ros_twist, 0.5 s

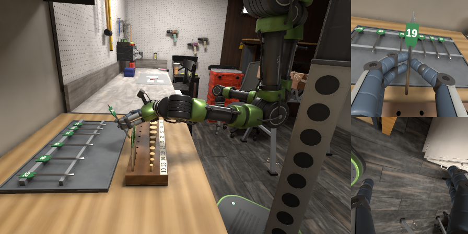R 416 -230 691, 37 -5 -93, 84 -41 36, 126, tips 0 -75 146, 12 74 147, -12 74 147. L 452 484 905, 74 53 -41, 61 -79 7, 2, tips 0 9 145, 12 -10 147, -12 -9 147. Base. Camera -89 927 1177, 53 -78 -34, -81 -58 6

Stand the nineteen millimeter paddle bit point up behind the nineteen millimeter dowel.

right_twist: {linear: {x: 0.000, y: 0.000, z: 0.000}, angular: {x: 0.00, y: 0.00, z: 0.00}}
right_gripper: {position: 0.126}
right_thumb: {thumb_x: 0.000, thumb_y: 0.000, thumb_z: 0.000}
right_index: {index_x: 0.000, index_y: 0.000, index_z: 0.000}
right_middle: {middle_x: 0.000, middle_y: 0.000, middle_z: 0.000}
left_twist: {linear: {x: -0.163, y: 0.034, z: 0.021}, angular: {x: 0.47, y: -0.44, z: 0.13}}
left_gripper: {position: 0.000}
left_thumb: {thumb_x: 0.000, thumb_y: 0.000, thumb_z: 0.000}
left_index: {index_x: 0.000, index_y: 0.000, index_z: 0.000}
left_middle: {middle_x: 0.000, middle_y: 0.000, middle_z: 0.000}
cmd_vel: {linear: {x: 0.000, y: 0.000}, angular: {z: 0.000}}
